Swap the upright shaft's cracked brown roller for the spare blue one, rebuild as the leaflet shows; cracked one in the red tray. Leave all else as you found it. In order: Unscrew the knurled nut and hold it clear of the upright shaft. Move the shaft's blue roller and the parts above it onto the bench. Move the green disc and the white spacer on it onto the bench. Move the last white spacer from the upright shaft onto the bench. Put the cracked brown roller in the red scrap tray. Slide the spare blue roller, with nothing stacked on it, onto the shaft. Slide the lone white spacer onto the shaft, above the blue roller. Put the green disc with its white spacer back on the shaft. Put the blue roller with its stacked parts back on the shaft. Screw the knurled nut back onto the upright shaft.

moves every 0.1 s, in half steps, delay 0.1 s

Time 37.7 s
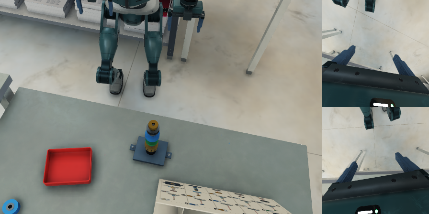C557 R448706487500600501600500499110e377664510 L538709475500600499600500498110e587657532

hold
B503500501
B511500503
B523500505
B534500507
B543501509
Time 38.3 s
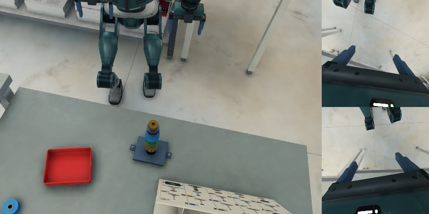C557 R449706481500600500600500500110e378664504 L539709469500600499600500500110e587657528

B551501511
B557501513
B562501514
B565501515
B565502515
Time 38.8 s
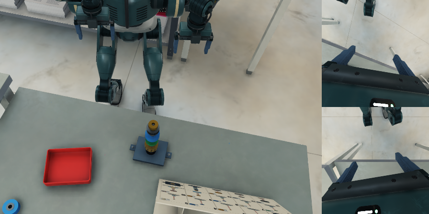C557 R454706449500600500600500504110e381664471 L544709441500600499600500504110e589657504

B563502514
B560501513
B554501513
B547501511
B539500509
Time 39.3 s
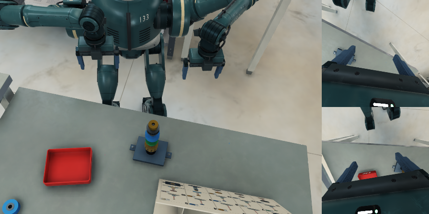C557 R461706414500600501600500510110e387664432 L551709412500600499600500510110e593657476

B530500507
B519500504
hold
hold
hold
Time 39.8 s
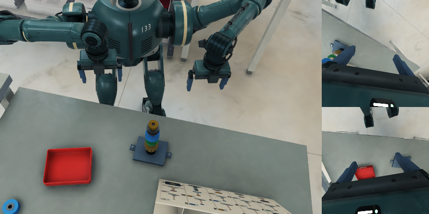C557 R464706402500600501599500511110e390664416 L554709402500600499599500511110e595657465

hold
hold
hold
hold
L502500500
L506498502500502500500
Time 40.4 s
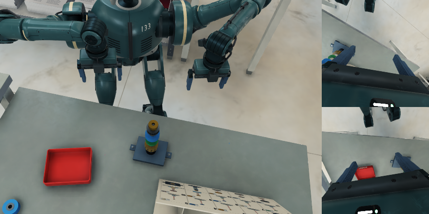C557 R463706403500600501599500511110e390664416 L554709402500600499599500511110e595657465

L512496502498504500500
L516494504498504502500e506500518
L522492507498506502500e507500524
L528490509496510502500e513506528
L534490511494512504500e515510532
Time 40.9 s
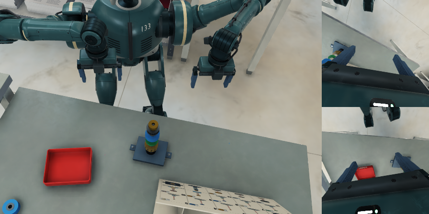C557 R463706403500600501599500511110e390664416 L558708403499600497600501507110e597658469

L536490513494514504500e517512536
L540490517494516504500e517516538
L542492519494518506500e519520542
L542494521494522506500e521526542
L542496521492526508500e523530543
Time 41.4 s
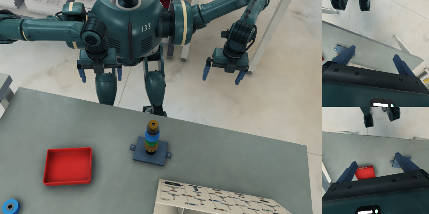C557 R463706403500600501599500511110e390664416 L569705408493599492599506491110e602662479

L539500523490528508500e523536545
L537504523488532508500e523542543
L531508523488536510500e523548537
L526512521488540512500e521550532
L520516518486544512500e521556526
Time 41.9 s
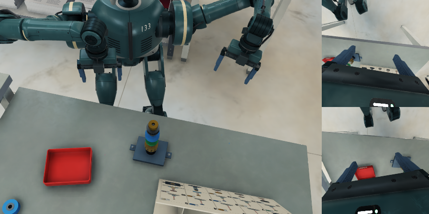C557 R463706403500600501599500511110e390664416 L579706414481597485591512460110e608674491

L512518514482548510500e520560518
L504522508480552510500e518560508
L496524504480554510500e518564498
L488522500478558509500e516564488
L480520496474560507500e512560480
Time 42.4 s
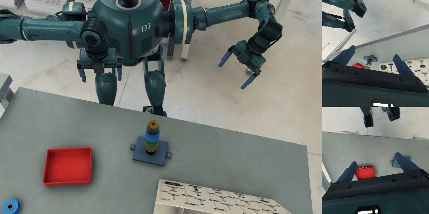C557 R464706403500600501599500511110e390664416 L580712417462591481559508420110e614691495

L472520491474560505500e511558470
L466516487474560505500
L462514483476560503500e505548450
Re500496500 L460510481476558501500e501540442
L456506479476558499500e499528440
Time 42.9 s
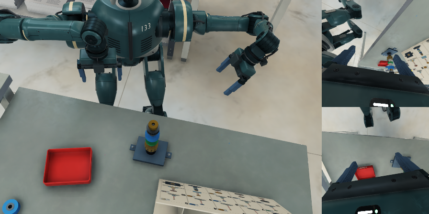C557 R464706403500600501599500511110e390664416 L572716413448585486505486401110e616706486

Re500498502 L454500479476558495500e495516436
L452500479478556493500e494504434
L452496481478554491500e490498434
L452492483480554490500e487488436
L454490485480554488500e485478438
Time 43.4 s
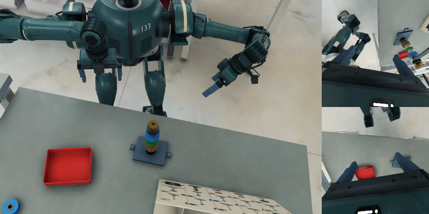C557 R463706403500600501599500511110e390663416 L559716408449586496452468418110e615710468

Re500498502 L458488487480552486500e483470446
Re500508498 L462488489482548484500e481464450
L464486489484546482500e479460454
L468486491484544482500e477460457
L474488495486540480500e477456465
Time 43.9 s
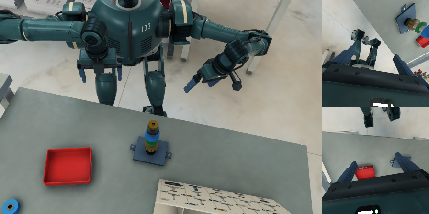C557 R463706403500600501599500511110e390664416 L548713404464593503415469456110e610701452

L478488495488536480500e477452471
L482486496490534480500e479454477
L486486496492530482500e478458481
L488488498492526482500e480462486
L492488498492522484500e482462492
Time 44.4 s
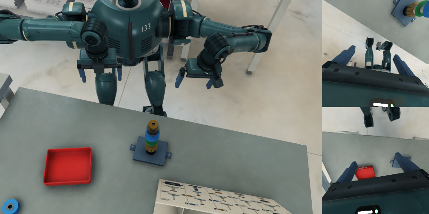C557 R463706403500600501599500511110e390664416 L543709403484599503402485489110e604689445

L494490498494520486500e484466494
L496490498496516486500e484472494
L498492498498512488500e486476496
L498494498498510492500e490482498
L498496500498508494500
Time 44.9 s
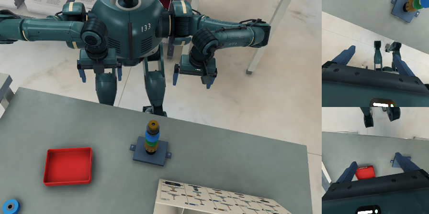C557 R463706403500600501599500511110e390664416 L542707402498600501400498506110e599680443

L500498500
hold
hold
hold
R500502496494516498461 L488494488500498500460e490482498
R498504490488536496500 L477488473500496500460e474466489
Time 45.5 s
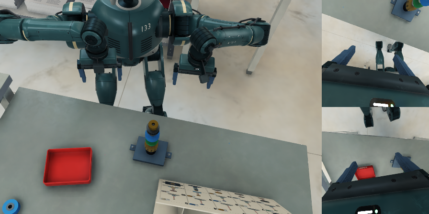C557 R463706403500600501599500511110e390664416 L542706402500600500400500508110e598679442

R496506480484556494500 L459480453500496500460e457462473
R495508472482572490500 L445476435500494500460e437456461
R493512464480578486500 L438480425498492500462e423460454
R491514458480578484500 L434484420498492500500e417474450
R489516454480578480500 L434490418498494500500e413486446
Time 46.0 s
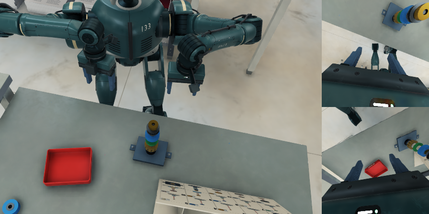C557 R463708398503599487593492464078e387661421 L532701390500600501400500504075e584669434

R489516450481576476500 L432496418500494500500e407494448
R487516450483576472500 L432500420500492500500e403500452
R487516450483574470500 L438502425498492500500e403506458
R489516450483574466500 L453502443498494500500e423508472
R489518450483572464500 L471502463498496500500
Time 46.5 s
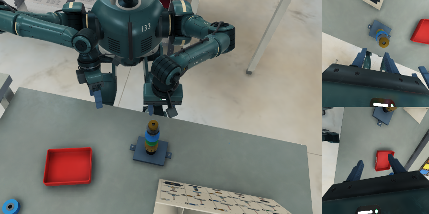C557 R460713383508593464534464413071e383661424 L512699365500600501400500496050e558667419

R489516450485570460500 L486502482
R489516452485568458500 L496502494
R487516450485568454500e488508502
R487516450485566452500
R487514454485562448500
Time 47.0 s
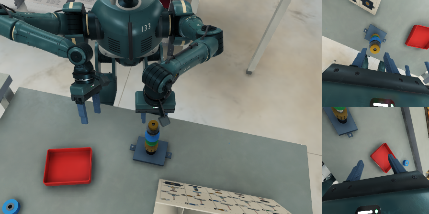C557 R457718369512583445458454422071e380663425 L508700360500600500400500495050e551668417

R489512458487560446500
R491508464487560444500
R495506470487556444500
R496504480489544452500e490518496
R496502488493530464500e492512500
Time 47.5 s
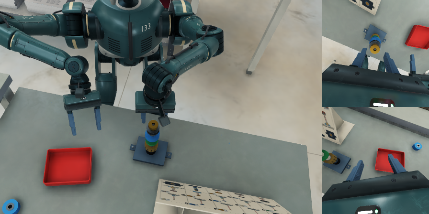C557 R454721358515569429407484466071e376670422 L508700360500600500400500495050e551668417

R498498494496516480500
hold
R500500500
hold
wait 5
L500508500500510500493
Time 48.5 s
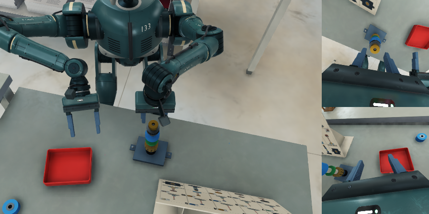C557 R454721356515564425402500480071e376671422 L508700360500600500400500495050e551668417

L500518502500522500500
L502534502500526500500
L502542502500526500500
L500536502500516500500
L500524500
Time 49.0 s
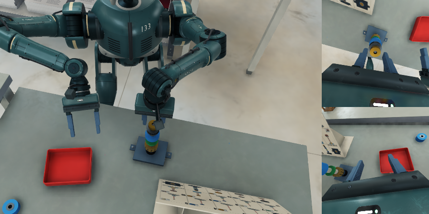C557 R454721356515564425402500480071e376671422 L508706361500600500401500513043e555672416

hold
L500504500
hold
L500500500
L500500500500500500477
hold
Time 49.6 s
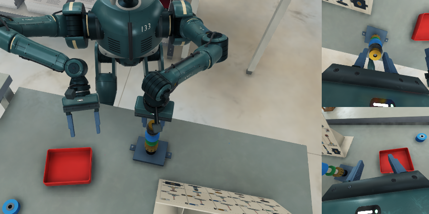C557 R454721356515564425402500480071e376671422 L508710361500600500401500515043e556673416

hold
hold
hold
hold
L500500500500494500500e498492504
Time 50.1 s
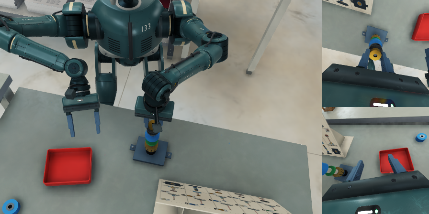C557 R454721356515564425402500480071e376671422 L509710361500600500401500515031e556673416

L500498500500454500500e498488506
L500498500500410500500
L500498500500392500500e496486506
L500498500500392498500
L500498500500390498500e494484508
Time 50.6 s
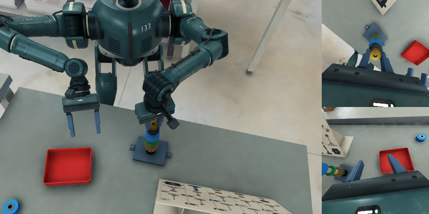C557 R454721356515564425402500480071e376671422 L509710361499600500413500451029e556671417

L500498500500390498500
L500498500500390498500e490484506
L500498500500390498500
L500498500500390498500e488482508
L500498500502390498500
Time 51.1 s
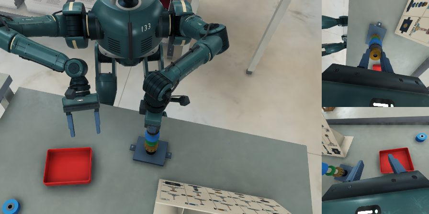C557 R454721356515564425402500480071e376671422 L508709361499600499499499400029e555667419

L500498500502390498500e486484508
L500498500502392498500
L500498500502392498500e486484508
L500498500500390498500
L500498500500390498500
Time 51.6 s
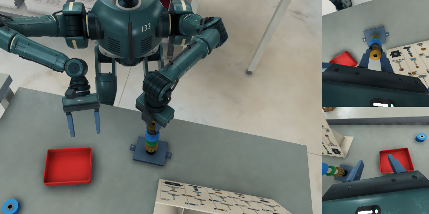C557 R454721356515564425402500480071e376671422 L508709361500600500586500449029e552662421

L500498500500390498500
L500498500500390498500e496500500
L500498500500392498500
L500498500500392498500e498502498
L500498500502390498500
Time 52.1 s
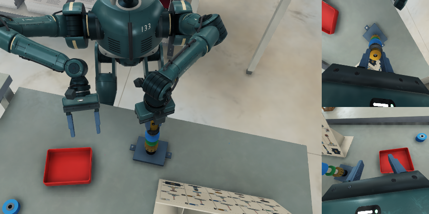C557 R454721356515564425402500480071e376671422 L508709361499600500587501549029e551661422

L500496500502390498500e496500498
L500496500500390498500
L500496500500390498500e496500500
L500496500500392498500
L500496500500392498500
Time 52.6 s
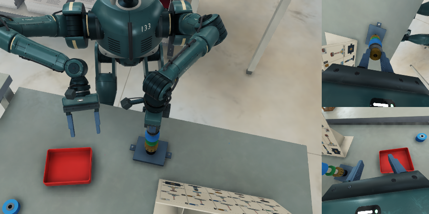C557 R454721356515564425402500480071e376671422 L508709361499600500501500600029e551661422

L500496500500398498500
L500496500500436498500
hold
hold
hold
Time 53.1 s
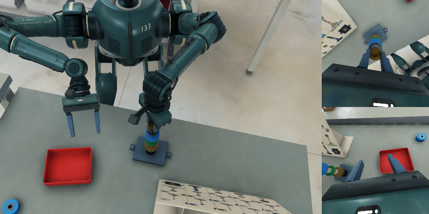C557 R454721356515564425402500480071e376671422 L508709361499600500445500584029e550659423

L500496500500500500513
hold
hold
L500502500502500498500
L502502500502524498500
